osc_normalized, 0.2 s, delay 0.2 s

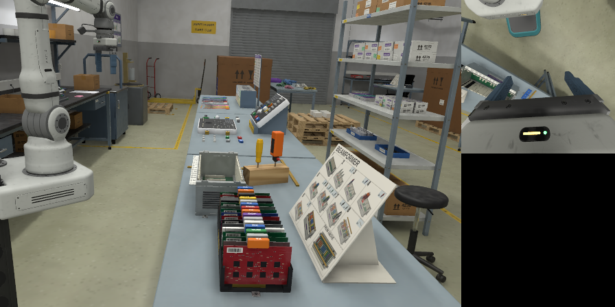R 354 174 457, 0 0 -100, 0 100 0, 110. Base. Camera -365 -1286 549, 68 69 -26, 72 -69 5

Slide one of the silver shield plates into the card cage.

[0.000, -0.002, 0.000, 0.000, 0.000, 0.000, -1.00, 0.286, -0.005, -0.070]
